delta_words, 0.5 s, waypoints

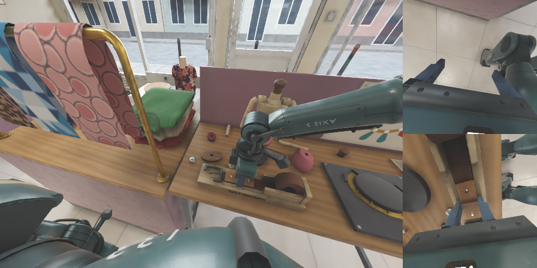R 127 399 244, 0 100 -1, -26 0 -97, 37. L -310 613 76, 0 100 -1, 97 0 -26, 110. Base. Camera 1220, 0 65 76, 100 0 0

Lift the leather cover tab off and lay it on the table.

R left 2 up 25 away 1 ccw 1 tipleft 1 close 17 L right 0 B500500500
